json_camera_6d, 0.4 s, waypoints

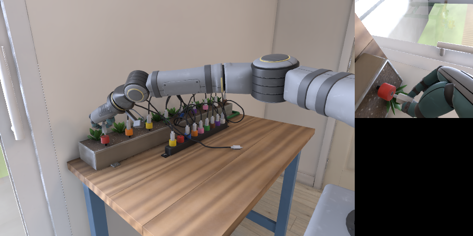R -230 25 668, -18 41 89, -95 15 -26, 2, tips 13 30 104, 13 52 105, 5 38 53. Base. Camera 354, -1 -95 -30
{"arm": {"position": [-0.230, 0.025, 0.668], "rotation": [0.242, 0.898, -0.367, -0.953, 0.150, -0.262], "gripper": 0.002, "thumb": [0.013, 0.030, 0.104], "index": [0.013, 0.052, 0.105], "middle": [0.005, 0.038, 0.053]}, "base": [0.000, 0.000, 0.000]}

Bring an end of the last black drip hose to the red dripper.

{"arm": {"position": [-0.231, 0.029, 0.669], "rotation": [0.234, 0.903, -0.361, -0.954, 0.141, -0.264], "gripper": 0.000, "thumb": [0.014, 0.041, 0.100], "index": [0.015, 0.042, 0.102], "middle": [0.005, 0.037, 0.053]}, "base": [0.000, 0.000, 0.000]}
